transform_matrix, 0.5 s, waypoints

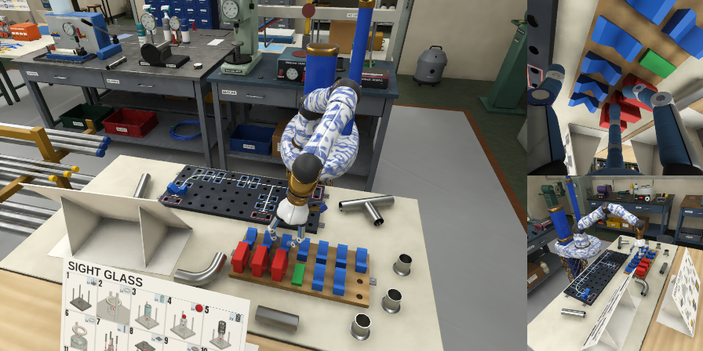R 656 7 98, 8 -18 -98, 100 0 9, 68, tips 0 -84 146, 18 11 146, -18 10 147. Base. Camera 1298 117 818, -77 -21 -60, -25 97 -1
matrix: 0.020 0.996 0.084 0.656 0.983 -0.004 -0.184 0.007 -0.183 0.086 -0.979 0.098; gripper: 0.068; thumb: 0.000 -0.084 0.146; index: 0.018 0.011 0.146; middle: -0.018 0.010 0.147
base: 0.000 0.000 0.000

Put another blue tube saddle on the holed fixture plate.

matrix: 0.020 0.997 0.081 0.661 0.983 -0.005 -0.184 0.007 -0.183 0.083 -0.980 0.044; thumb: 0.000 -0.083 0.145; index: 0.018 0.010 0.146
